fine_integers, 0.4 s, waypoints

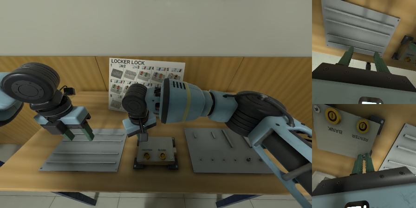R 455 58 49, 0 0 -100, -48 87 0, 10. L 411 261 125, 0 0 -100, 0 -100 0, 60. Base. Head 0 40. Camera 209 0 443, 77 0 -64, 0 -100 0
45461,5822,4941,-7855,30413,24,959,41115,26101,12535,31406,10,-34,5989,0,0,0,10,6989

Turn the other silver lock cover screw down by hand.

45465,5911,4938,6170,30787,14,37,41106,26077,12554,31405,9,-28,5989,-10,-5,0,15,6993
